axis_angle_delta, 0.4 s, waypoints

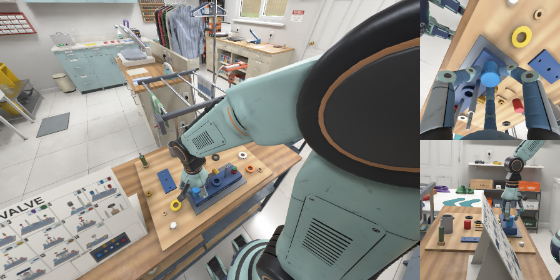R 296 65 103, 0 0 -100, 99 11 0, 37, tips 0 -27 146, 23 12 146, -22 14 146. Base. Camera 43 165 634, 60 -39 -69, -55 -84 0

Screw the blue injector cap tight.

position: 0.0 0.0 0.0; rotation: 0.00 0.00 1.00 41.4; gripper: 3.3; thumb: 0.0 0.4 0.0; index: -0.3 0.0 0.0; middle: 0.2 -0.3 0.0
base: 0.0 0.0 0.0
